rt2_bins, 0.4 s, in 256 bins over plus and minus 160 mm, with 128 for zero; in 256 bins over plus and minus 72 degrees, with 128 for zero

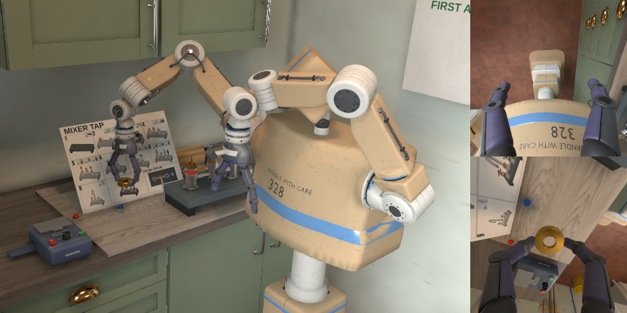R 284 -564 159, 1 0 -100, -35 94 -1, 42, tips 0 -28 146, 0 30 146. L 284 -32 307, 0 0 -100, 0 -100 0, 126, tips 0 75 146, 0 -74 147. Base. Camera 1079 858 864, -62 -70 -35, -76 65 6

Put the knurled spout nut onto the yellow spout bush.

0 114 144 153 128 128 183 200 128 128 128 128 128 128 128 128 128 128 128 128 0 128 128 128 128 128 128 128 128 128
